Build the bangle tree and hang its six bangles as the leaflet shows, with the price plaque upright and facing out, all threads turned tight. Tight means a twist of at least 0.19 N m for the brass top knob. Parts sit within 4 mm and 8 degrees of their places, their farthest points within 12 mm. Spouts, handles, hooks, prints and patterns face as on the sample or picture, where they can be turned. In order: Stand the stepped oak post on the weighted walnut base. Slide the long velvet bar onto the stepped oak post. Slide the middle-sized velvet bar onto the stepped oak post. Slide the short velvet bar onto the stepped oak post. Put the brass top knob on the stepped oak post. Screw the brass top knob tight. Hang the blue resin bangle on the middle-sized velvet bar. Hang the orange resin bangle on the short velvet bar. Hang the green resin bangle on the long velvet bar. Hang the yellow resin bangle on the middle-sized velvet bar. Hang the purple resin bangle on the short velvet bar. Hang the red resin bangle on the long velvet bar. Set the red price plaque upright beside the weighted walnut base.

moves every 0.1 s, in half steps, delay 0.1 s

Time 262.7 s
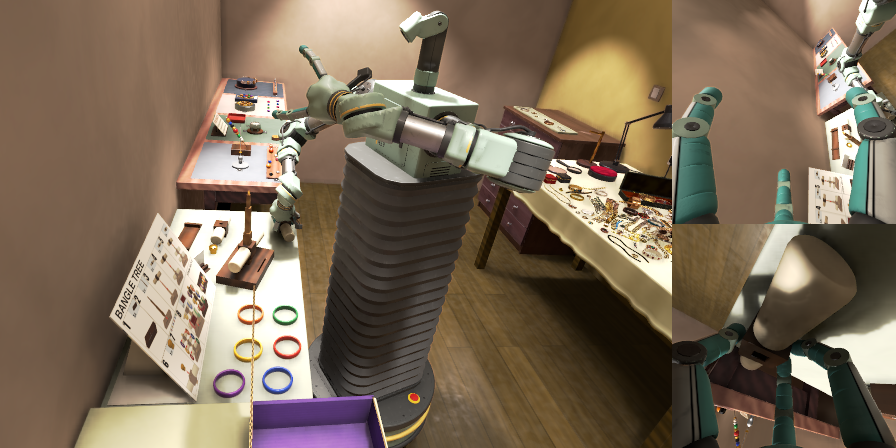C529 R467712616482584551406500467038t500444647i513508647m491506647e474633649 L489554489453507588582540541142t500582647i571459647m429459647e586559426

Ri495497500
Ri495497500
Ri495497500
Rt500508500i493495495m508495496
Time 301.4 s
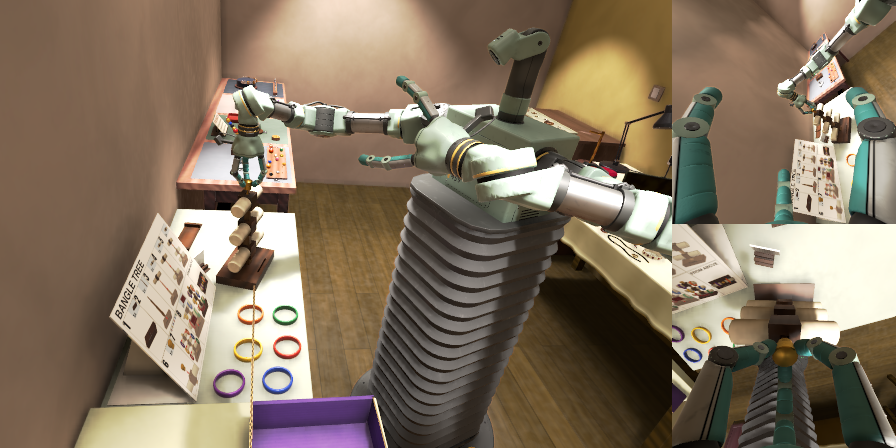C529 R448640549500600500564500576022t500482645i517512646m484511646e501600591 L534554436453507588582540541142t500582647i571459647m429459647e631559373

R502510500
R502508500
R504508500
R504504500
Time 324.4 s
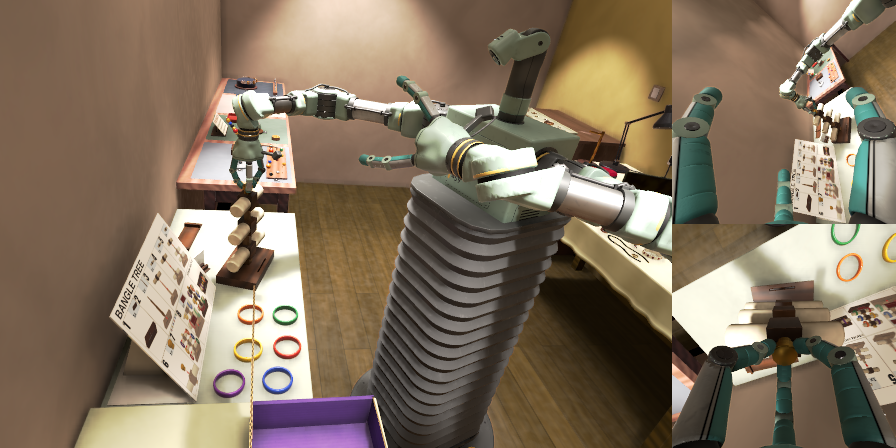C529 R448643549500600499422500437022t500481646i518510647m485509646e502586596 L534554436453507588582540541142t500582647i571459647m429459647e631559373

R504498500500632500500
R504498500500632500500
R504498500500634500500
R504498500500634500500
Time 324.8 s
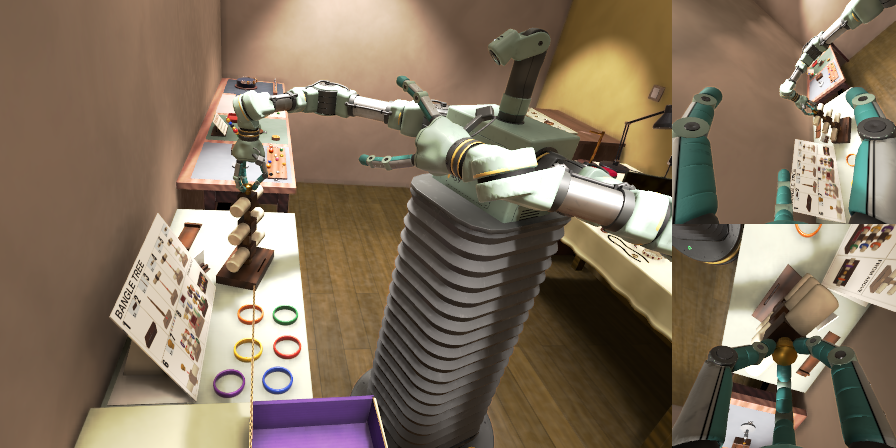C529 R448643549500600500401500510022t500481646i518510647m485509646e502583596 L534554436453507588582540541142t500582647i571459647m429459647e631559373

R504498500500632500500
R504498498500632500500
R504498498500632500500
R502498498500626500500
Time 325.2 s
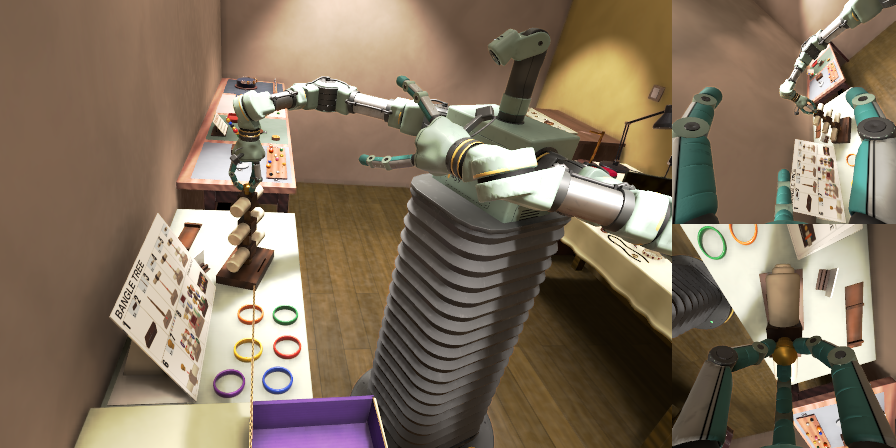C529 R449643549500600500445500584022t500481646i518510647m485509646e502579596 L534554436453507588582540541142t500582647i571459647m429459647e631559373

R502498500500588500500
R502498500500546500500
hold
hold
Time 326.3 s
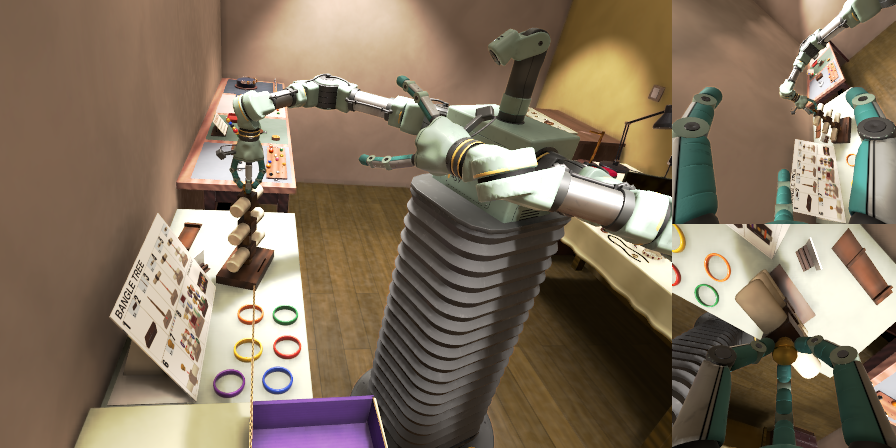C529 R448643549500600500481500598027t500479646i520512647m482511647e501578595 L534554436453507588582540541142t500582647i571459647m429459647e631559373

Rt500492500i506503500m493504500
Rt500494500i505503500
Ri503502500
Rm498501500
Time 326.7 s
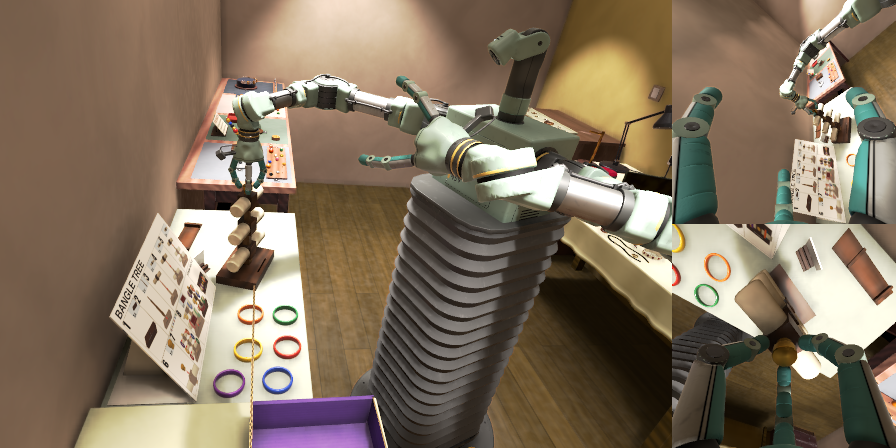C529 R448643549500600500481500598040t500472646i525514647m476514647e501578595 L534554436453507588582540541142t500582647i571459647m429459647e631559373

hold
hold
R500496500500494500500
R500496500500458500500
R500498500500414500500
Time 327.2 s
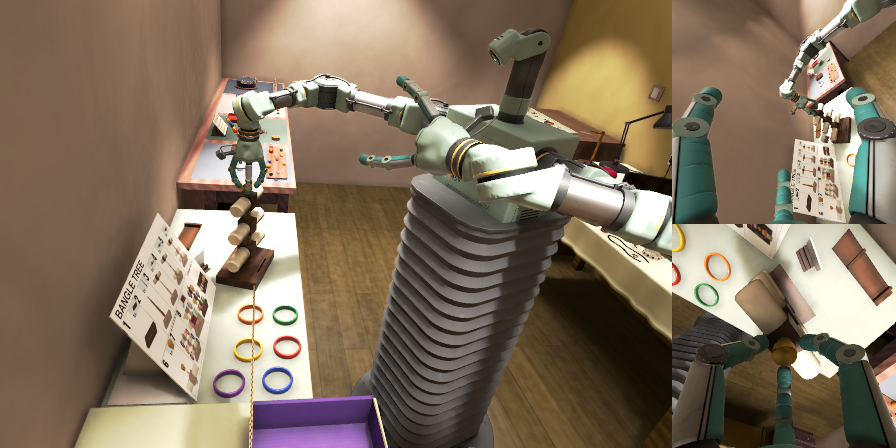C529 R448643549500600500479500598041t500472646i525514647m475514647e501578595 L534554436453507588582540541142t500582647i571459647m429459647e631559373

R502498502500384500500
R504498502500372500500
R504496502500368500500
R504498500500368500500
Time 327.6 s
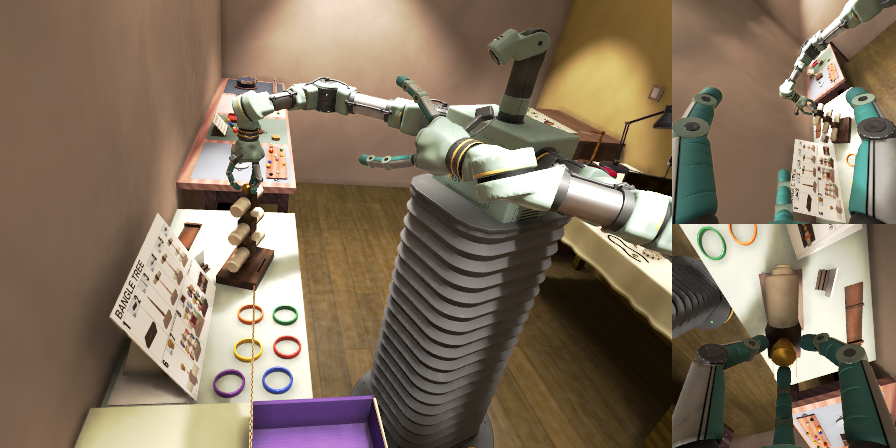C529 R448643549500600500424500564041t500472646i525514647m475514647e501580596 L534554436453507588582540541142t500582647i571459647m429459647e631559373

R502498500500368500500
R502498500500368500500
R502498500500368500500
R502496500500368500500
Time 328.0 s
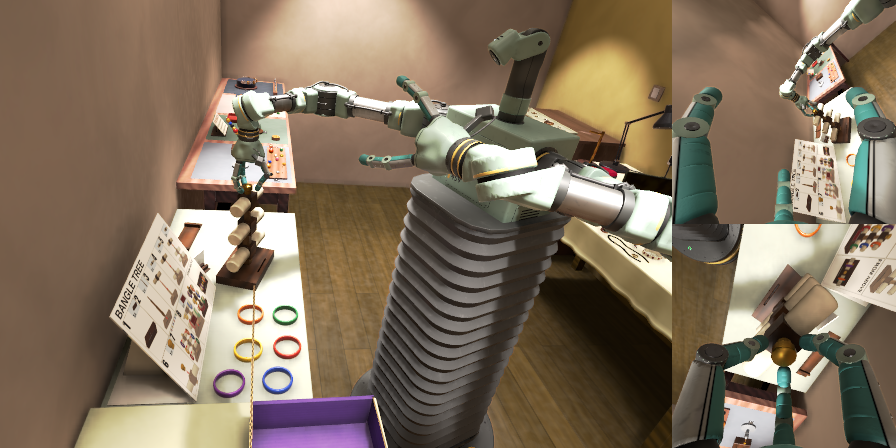C529 R448643549500600500400500491041t500472646i525514647m475514647e501584596 L534554436453507588582540541142t500582647i571459647m429459647e631559373

R502496500500368500500
R504498500500368500500
R504498500500368500500
R504498500500368500500
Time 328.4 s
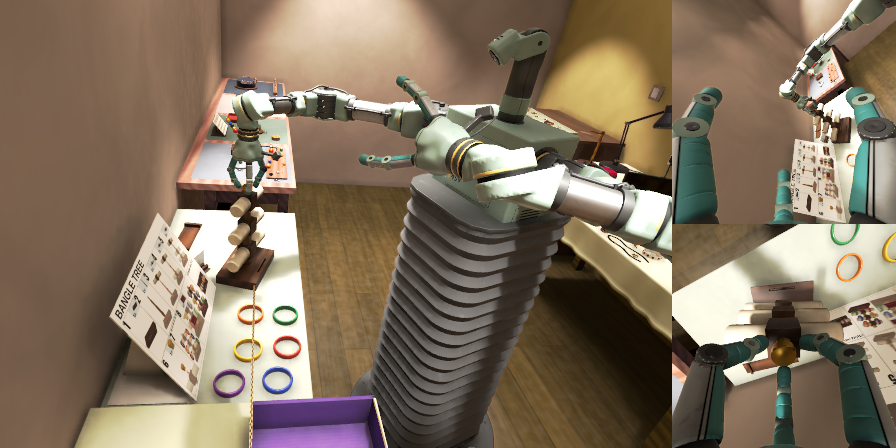C529 R448643549500600500436500423041t500472646i525514647m475514647e501587595 L534554436453507588582540541142t500582647i571459647m429459647e631559373

R502496500500368500500
R502496502500368500500
R502498502500368500500
R502498500500368500500
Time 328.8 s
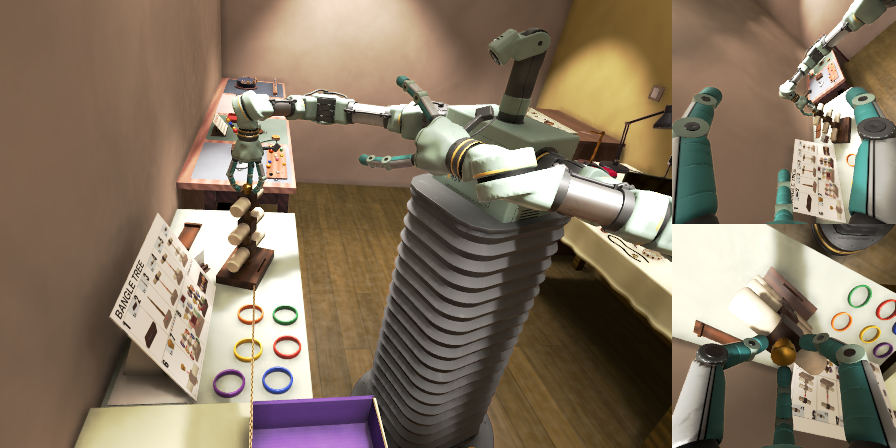C529 R448643549501600500509500400041t500472646i525514647m475514647e501590595 L534554436453507588582540541142t500582647i571459647m429459647e631559373

R502498500500368502500
R502498500500368502500
R504496500500368500500
R504498500500368500500
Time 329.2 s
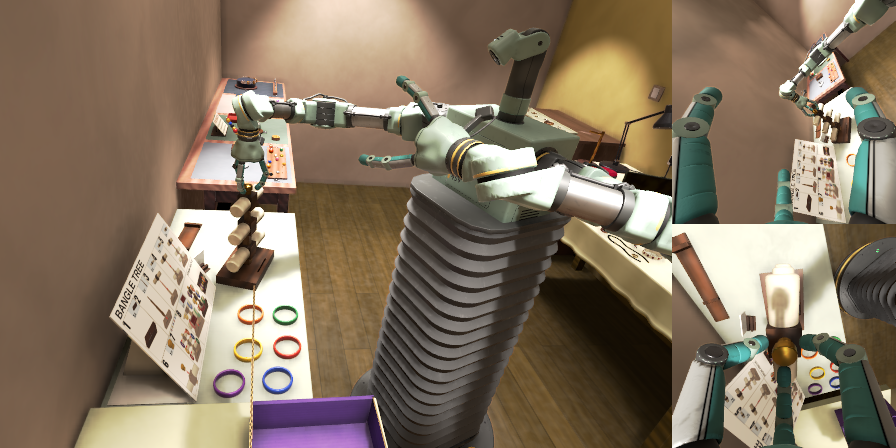C529 R448643549500600500577500436041t500472646i525514647m475514647e501594594 L534554436453507588582540541142t500582647i571459647m429459647e631559373

R504496500500368500500
R502498502500368500500
R502496500500368500500
R502498500500368500500
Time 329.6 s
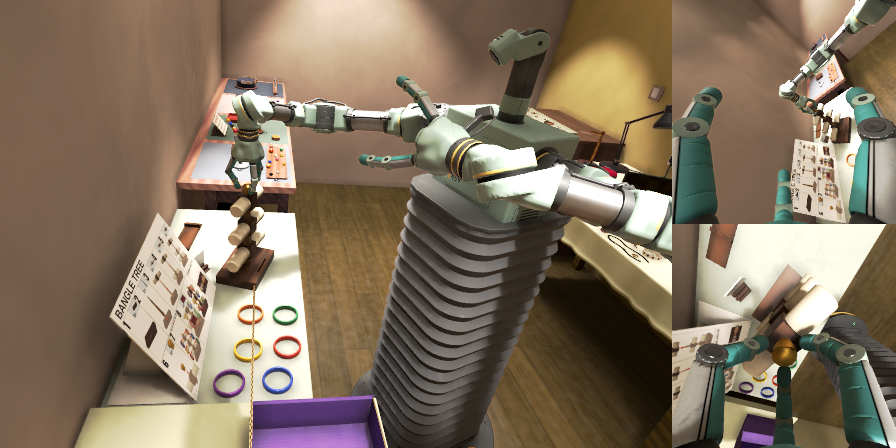C529 R448643549501600500600499509041t500472646i525514647m475514647e501598593 L534554436453507588582540541142t500582647i571459647m429459647e631559373

R504498500500368502500
R504498502500368502500t500503500i495497499m504498500
R504496502500368500500t500504500m504497500
R502496500500374500500t500504500i495497499m504497500
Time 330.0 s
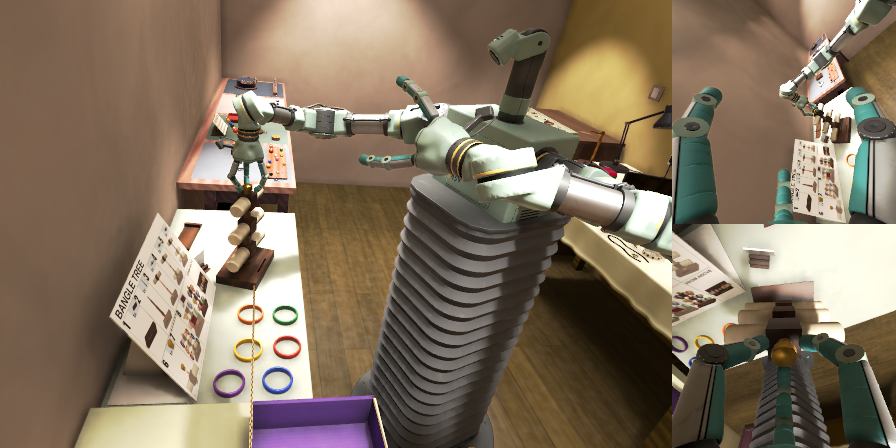C529 R448643549500600500556500583035t500474646i522513647m478513647e502602591 L534554436453507588582540541142t500582647i571459647m429459647e631559373

R502496500500412500500t500504500i496498500m504497500
R502498500500454500500t500504500i496498500m504498500
Rt500504500i496498500m505498500
Rt500504500i496498500m501500500
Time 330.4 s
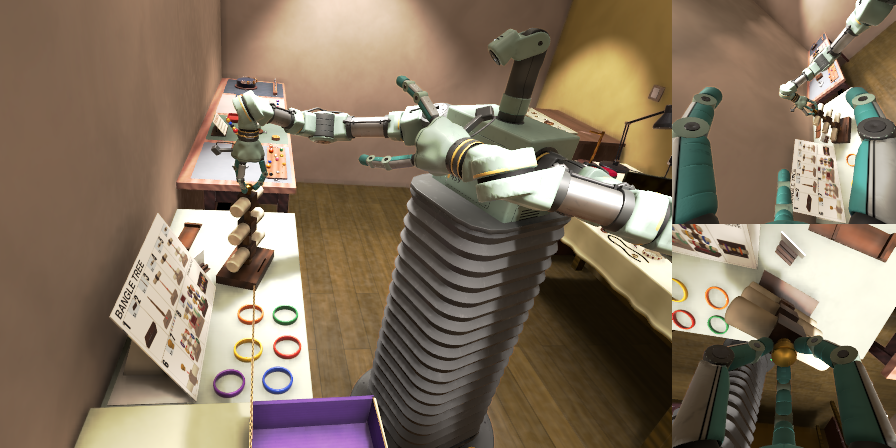C529 R448643549500600500520500598027t500478646i519511647m481511647e502604590 L534554436453507588582540541142t500582647i571459647m429459647e631559373

Rt500502501i501500500
Rt500510495i485492492m516491492
Rt500521488i473484481m529484481
Rt500521488i472484481m529484481
hold
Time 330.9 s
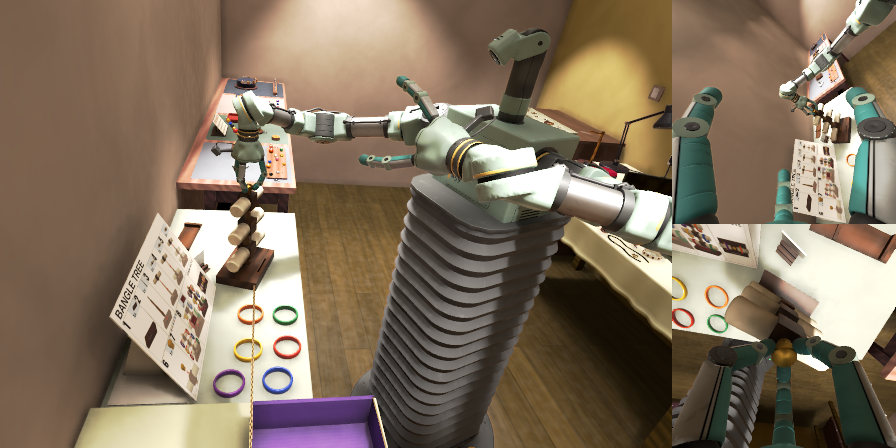C529 R448644549500600500520500598022t500481645i517509646m483510646e502604590 L534554436453507588582540541142t500582647i571459647m429459647e631559373

Rm528484481
Rt500521489i472484481m529484480
R504496500500506502500t500521488i471484480m530483479
R504496500500542502500t500522487i470484479m531483478
R504496502500586500500
R502496502500618500500t500523487i469483478m531482477
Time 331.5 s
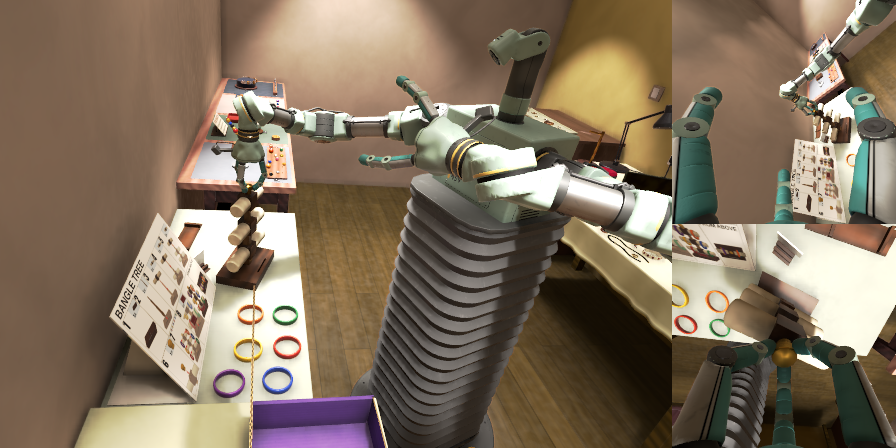C529 R448644549500600501532500595022t500481645i517509646m483510646e502604590 L534554436453507588582540541142t500582647i571459647m429459647e631559373

R502496502500630500500i468483477m532481476
R504496500500632500500t500524486m533481475e496482500
R504496500500632500500t500525485i466482474m534480473
R504496500500632502500t500527483i464481472m536479471
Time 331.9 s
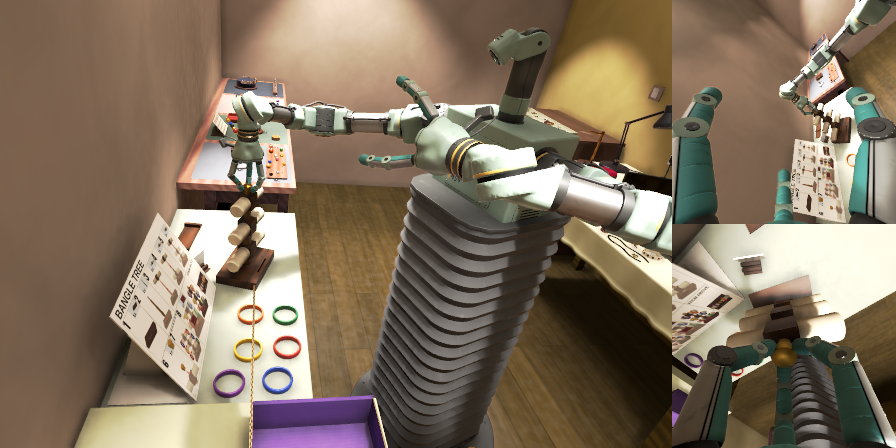C529 R448644549501600501588499547022t500482645i517509646m483510646e502600592 L534554436453507588582540541142t500582647i571459647m429459647e631559373

R502496500500632502500
R504496500500632502500
R504496500500632500500
R504496500500632500500
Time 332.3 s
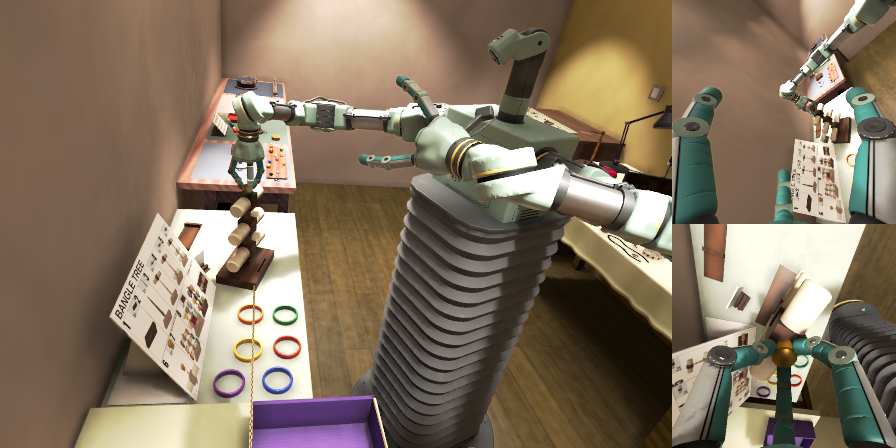C529 R448644549500600500595500470022t500482645i517509645m483510646e502596593 L534554436453507588582540541142t500582647i571459647m429459647e631559373

R502496500500632500500
R502496500500632500500
R504496502500632500500
R504496502500632500500
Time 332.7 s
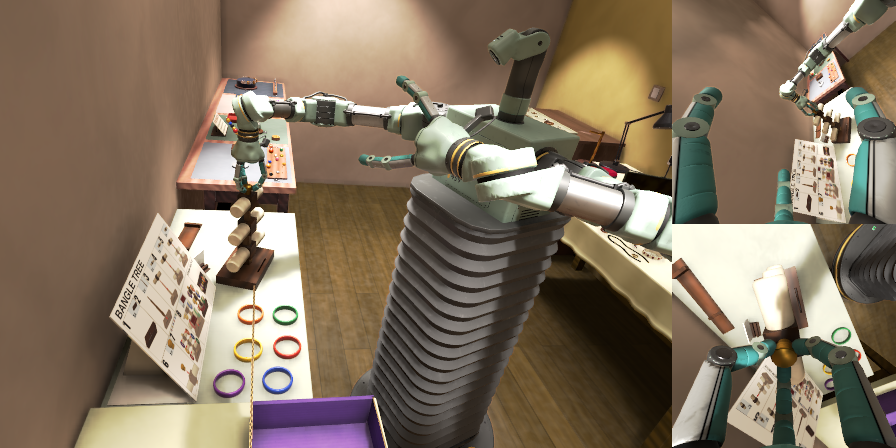C529 R448644549501600500547500412022t500482645i517509646m483510646e501592594 L534554436453507588582540541142t500582647i571459647m429459647e631559373

R504496502500632500500
R502496500500632500500
R502496500500632500500
R504496500500632500500
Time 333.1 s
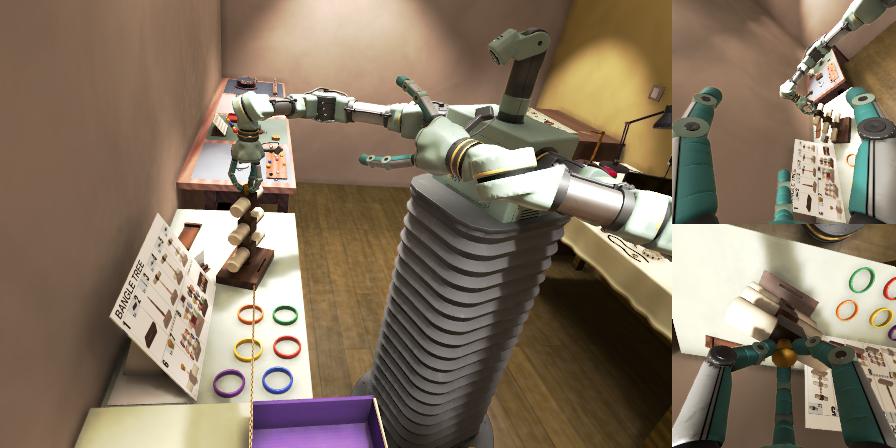C529 R448644549501600500470500404022t500482645i517509645m483510646e502589595 L534554436453507588582540541142t500582647i571459647m429459647e631559373

R504496500500632500500
R504496500500632500500
R502496500500632500500
R502496502500634500500
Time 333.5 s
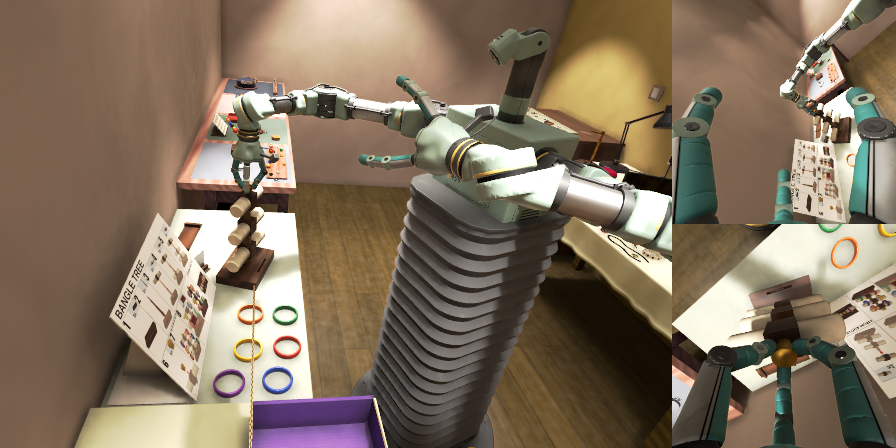C529 R448644549500600500412500453022t500482645i517509645m483510646e502586596 L534554436453507588582540541142t500582647i571459647m429459647e631559373

R504496502500632500500
R504496502500632500500
R504496500500632500500
R504496500500632500500
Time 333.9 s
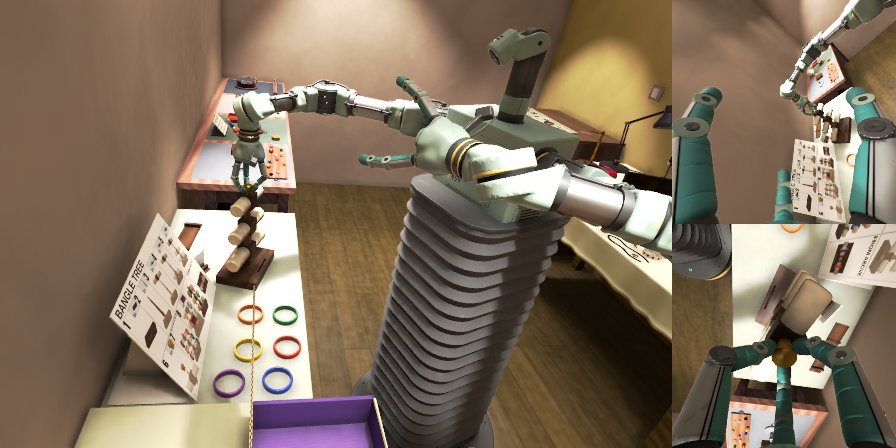C529 R448644549500600500405500530022t500482645i517509645m483510646e502583596 L534554436453507588582540541142t500582647i571459647m429459647e631559373

R504496500500632500500
R504496500500632500500i464482472
R502496500500626500500
R502496502500590500500
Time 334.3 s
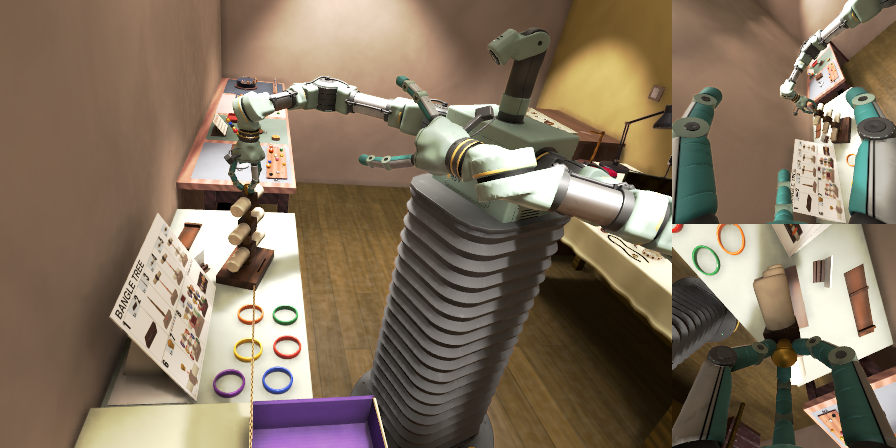C529 R448644549500600501462500592022t500482645i516510645m483510646e501579595 L534554436453507588582540541142t500582647i571459647m429459647e631559373

hold
hold
R504496500
hold
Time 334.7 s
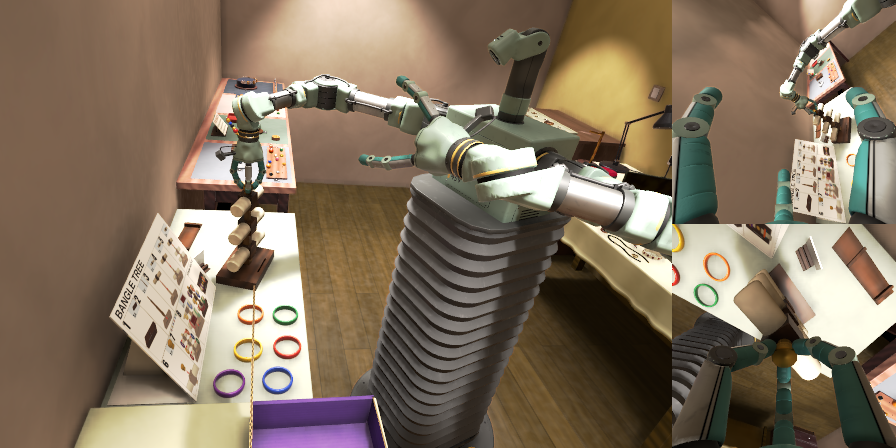C529 R448644549500600501481500598022t500482645i517510646m483510646e501578595 L534554436453507588582540541142t500582647i571459647m429459647e631559373

Rt500521489i471486481m529484480
Rt500507497i489495495m511494495
Rt500499500i501500500m499500500
Rt500498500i502501500m498501500
Rt500497500i502501500m498501500
Rt500497500i503502500m497502500
Rt500493500i505503500m495503500
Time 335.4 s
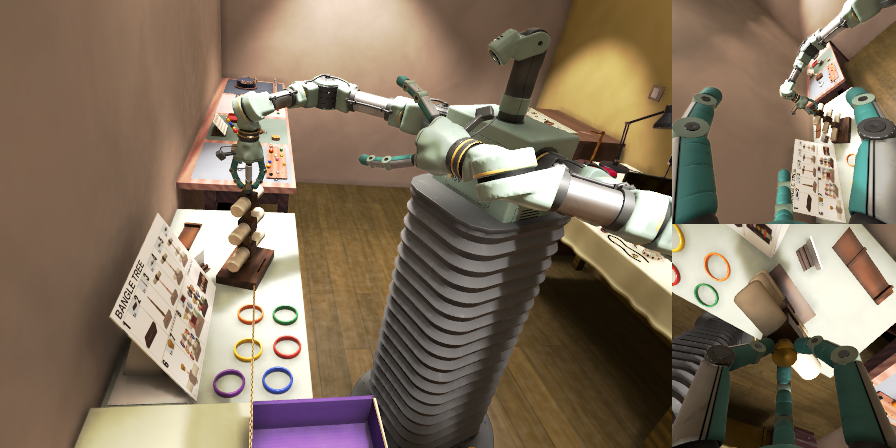C529 R448644549500600500481500598028t500479646i519511646m480511647e501578595 L534554436453507588582540541142t500582647i571459647m429459647e631559373

hold
Rt500496501
hold
hold
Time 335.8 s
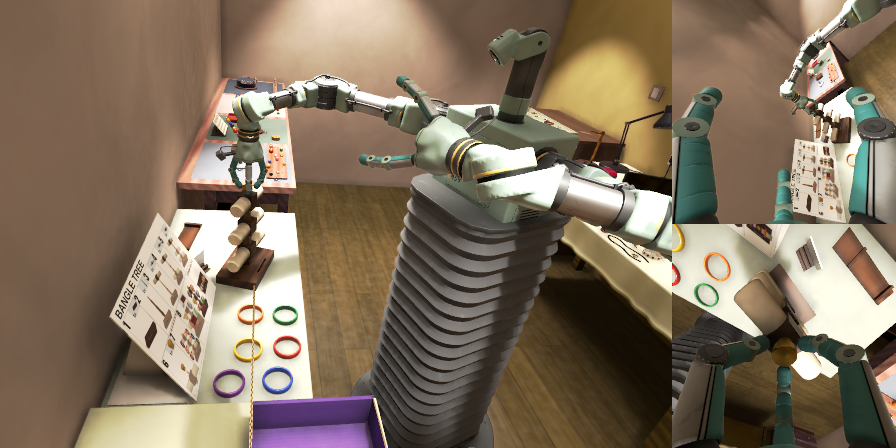C529 R448644549500600500481500598040t500472647i524514646m475514647e501578595 L534554436453507588582540541142t500582647i571459647m429459647e631559373

R504496502
R504496502500494502500
R504496502500458502500
R502496502500416500500t500499500
R502498502500384500500
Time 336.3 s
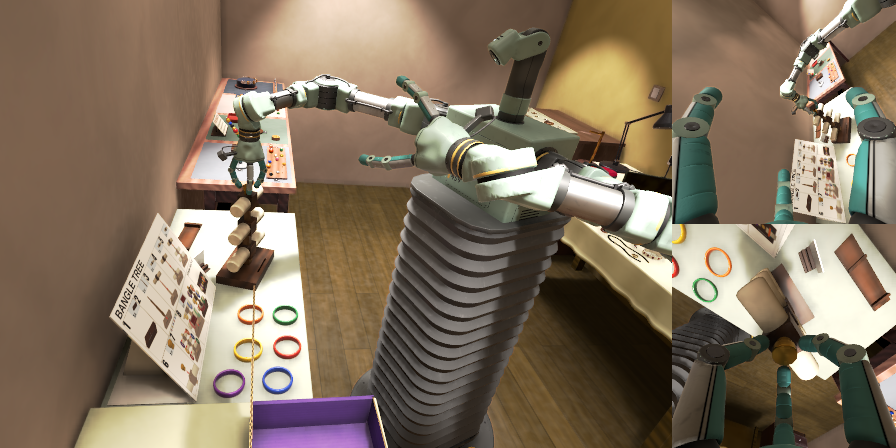C529 R449644549499600500469499595040t500472647i524514646m475514647e502578596 L534554436453507588582540541142t500582647i571459647m429459647e631559373

R502498502500372500500
R502498500500368500500
R502498500500368500500
R502498500500368500500
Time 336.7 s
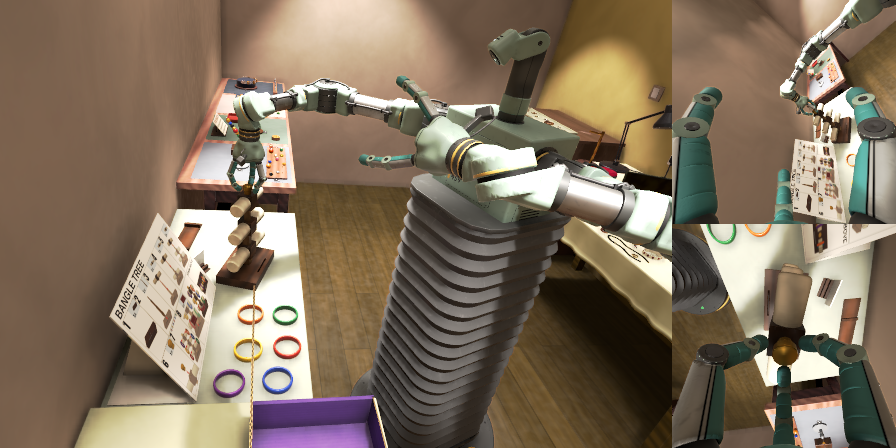C529 R448644549500600500412500548040t500471647i524514646m475514647e502581596 L534554436453507588582540541142t500582647i571459647m429459647e631559373

R504496500500368500500
R504496500500368500500
R504496500500368500500
R502498500500368500500
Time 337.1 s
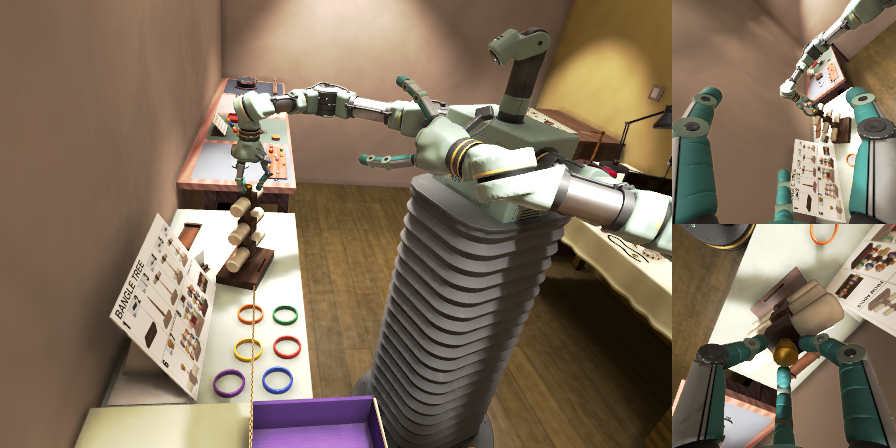C529 R449644549500600500404500472040t500471647i524514646m475514647e502585596 L534554436453507588582540541142t500582647i571459647m429459647e631559373

R502498502500368500500
R502498500500368500500
R502496500500368500500
R504498500500368500500
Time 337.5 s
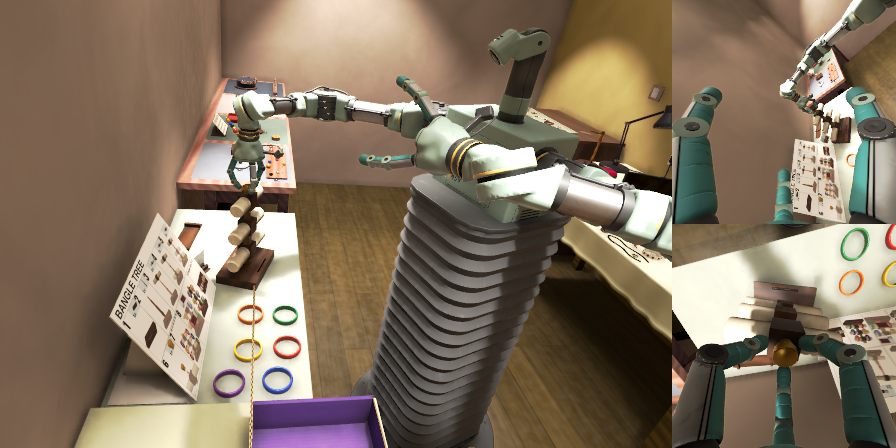C529 R449644549501600499452500412040t500471647i524514646m475514647e502588596 L534554436453507588582540541142t500582647i571459647m429459647e631559373

R502496500500368502500
R504498502500368502500
R502496502500368502500
R504498500500368500500
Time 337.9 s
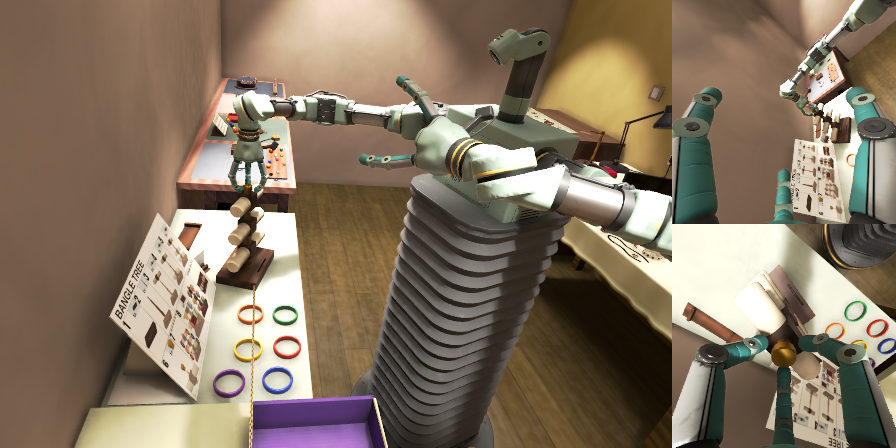C529 R449644549500600500528499404040t500471647i524514646m475514647e502591595 L534554436453507588582540541142t500582647i571459647m429459647e631559373

R502498500500368500500
R502498500500368500500
R502498500500368500500
R504496500500368502500
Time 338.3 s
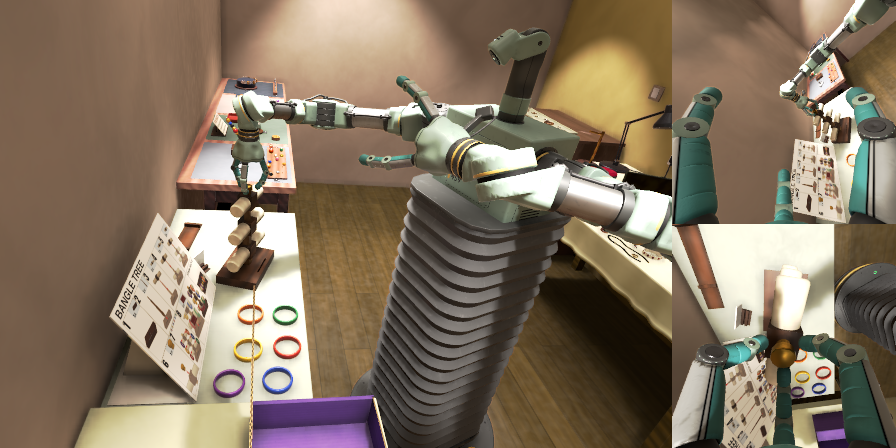C529 R448644549501600500592499461040t500471647i524514646m475514647e502596594 L534554436453507588582540541142t500582647i571459647m429459647e631559373

R504496500500368502500t500504500i497498501m504498500
R504496502500368502500t500505500
R502498500500376500500t500505500i496498500m504498500
R502498500500412500500t500505500i495497500m504498500
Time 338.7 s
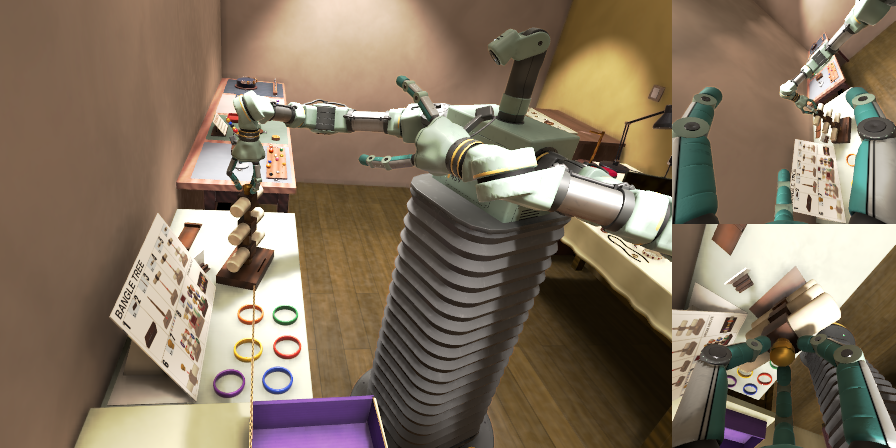C529 R449644549500600500596500528034t500475647i522513647m478513647e502598593 L534554436453507588582540541142t500582647i571459647m429459647e631559373

R502498500500454500500t500505500i495497500m504498500
Rt500505500i495497500m504497500
Rt500499500i495497500m502499500
Rt500506497i493496496m507496496
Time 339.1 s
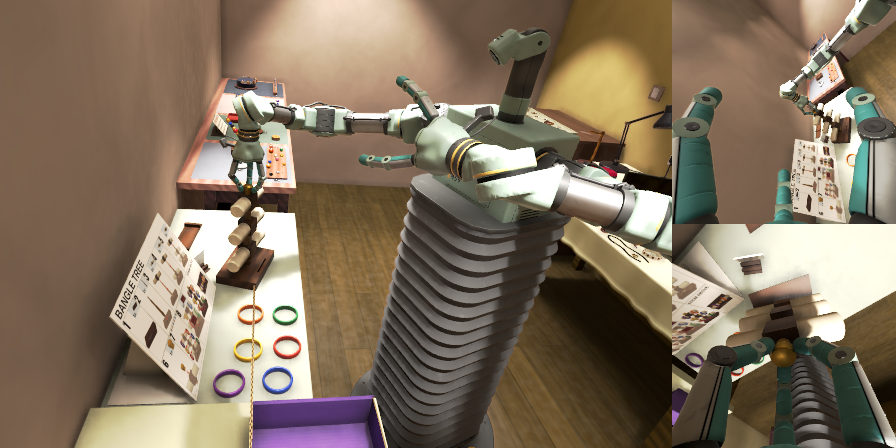C529 R448644549500600500584500555026t500478647i517510648m481511647e502600592 L534554436453507588582540541142t500582647i571459647m429459647e631559373

Rt500518491i479488487m522488487
Rt500530483i468482474m534481475
Rt500531481i465480471m536480471
Rm536479471
Rt500529482
hold
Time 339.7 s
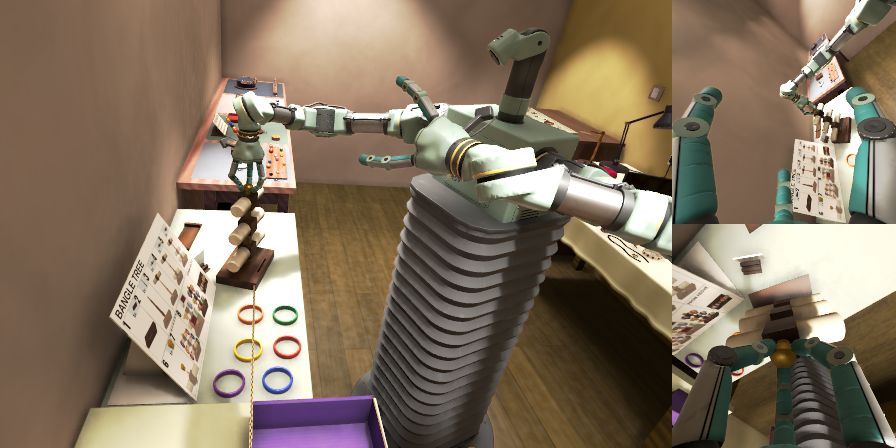C529 R448644549500600500584500555022t500481646i515509646m482511646e502600592 L534554436453507588582540541142t500582647i571459647m429459647e631559373

R504494500500506500500
R504494500500542500500
R504496500500582500500
R504496502500614502500
R504496502500624500500
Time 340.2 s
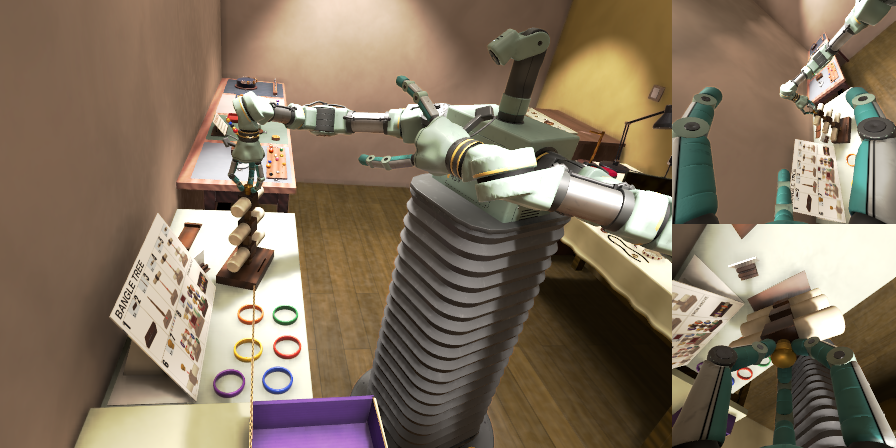C529 R449644549501600500593499536022t500481646i516509646m483511646e502599593 L534554436453507588582540541142t500582647i571459647m429459647e632559373

R504496500500628500500
R504496500500628500500
R504496500500628500500
R504496500500628500500
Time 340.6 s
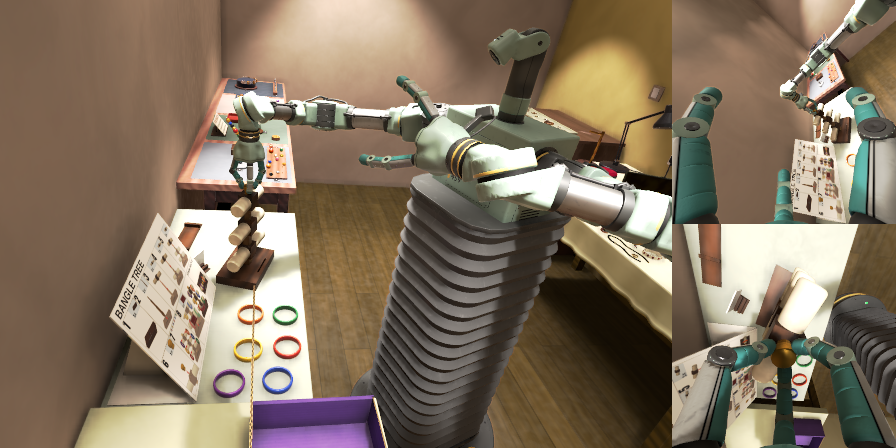C529 R449644549500600500593500463022t500481646i516509646m483511646e502595595 L534554436453507588582540541142t500582647i571459647m429459647e632559373

R504496500500628500500
R504496500500626500500
R504496500500608500500
R504496500500590500500
